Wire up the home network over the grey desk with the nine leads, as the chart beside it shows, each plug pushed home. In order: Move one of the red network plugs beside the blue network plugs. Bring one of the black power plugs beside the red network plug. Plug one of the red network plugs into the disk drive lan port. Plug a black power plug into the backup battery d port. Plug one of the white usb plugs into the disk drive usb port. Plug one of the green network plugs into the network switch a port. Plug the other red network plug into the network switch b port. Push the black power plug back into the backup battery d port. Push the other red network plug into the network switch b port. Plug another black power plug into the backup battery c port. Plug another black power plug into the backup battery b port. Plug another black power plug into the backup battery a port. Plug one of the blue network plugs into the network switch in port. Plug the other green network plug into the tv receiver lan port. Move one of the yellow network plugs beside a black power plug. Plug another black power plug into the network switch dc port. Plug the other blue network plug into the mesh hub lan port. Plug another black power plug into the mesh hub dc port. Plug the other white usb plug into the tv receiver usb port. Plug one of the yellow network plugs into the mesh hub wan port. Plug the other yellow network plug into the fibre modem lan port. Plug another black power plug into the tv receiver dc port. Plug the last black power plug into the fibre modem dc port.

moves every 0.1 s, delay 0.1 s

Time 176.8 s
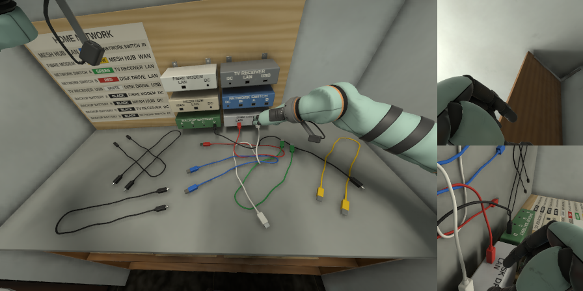C545 R529576352497566575400498497016t513520604i513559605m505536562e599555265 L480479324539479590421542544016t513481604i513441605m505464562e380525275 E517527

hold
R500498499
R497496497
R491493494501499501500
R482489491502499504500
R473484487502498506500
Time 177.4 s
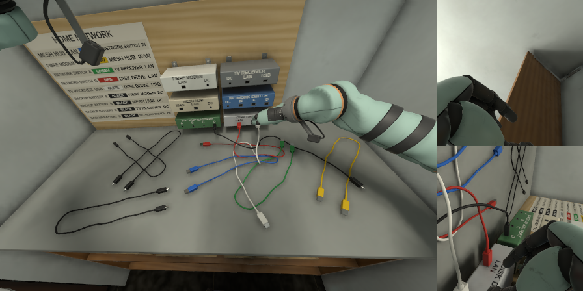C545 R527574351496566575400498497016t513520604i513559605m505536562e599554265 L480479324539479590421542544016t513481604i513441605m505464562e380525274 E517527

R466480484503497506500
R462478482503497507500
R463478482503497508500
R467479484504498507500
R474484487503498505500
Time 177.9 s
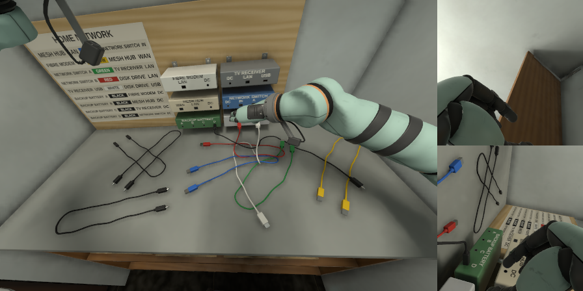C545 R508564343485561578401486492016t513520604i513559605m505536562e594554269 L480479324539479590421542544016t513481604i513441605m505464562e380525274 E517527

R482489490502498503500
R490493494502499502500
R497496497
hold
hold
